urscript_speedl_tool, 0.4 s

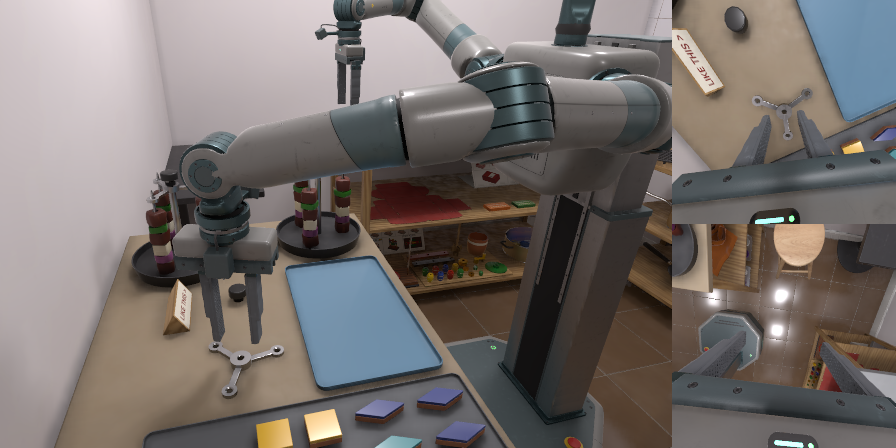R 37 260 1332, 0 100 0, -25 0 97, 128. L -144 434 515, 0 100 0, 100 0 -9, 45. Base. Camera 496, 0 44 90, 100 -1 0

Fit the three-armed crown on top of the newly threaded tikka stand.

speedl(in_tool([0.000, 0.001, 0.000, 0.00, 0.00, 0.00]), a=5) # right
rq_move(0) # right
speedl(in_tool([0.003, 0.003, 0.068, 0.00, 0.00, 0.00]), a=5) # left
rq_move(164) # left
set_base([0.000, 0.000, 0.000])
